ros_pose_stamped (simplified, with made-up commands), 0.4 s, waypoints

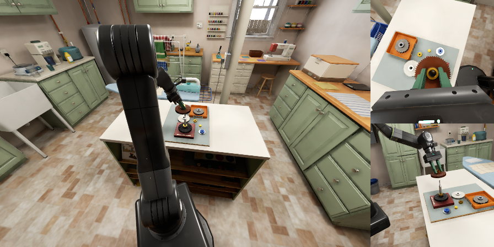R 516 -239 235, -4 -49 -87, -100 8 0, 31. Camera -90 -30 669, 70 -26 -67, -35 -94 0
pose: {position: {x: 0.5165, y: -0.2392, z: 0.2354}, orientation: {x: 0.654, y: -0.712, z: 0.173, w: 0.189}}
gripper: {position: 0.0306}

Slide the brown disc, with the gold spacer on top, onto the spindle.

pose: {position: {x: 0.5117, y: -0.2515, z: 0.2153}, orientation: {x: 0.654, y: -0.711, z: 0.174, w: 0.190}}
gripper: {position: 0.0000}
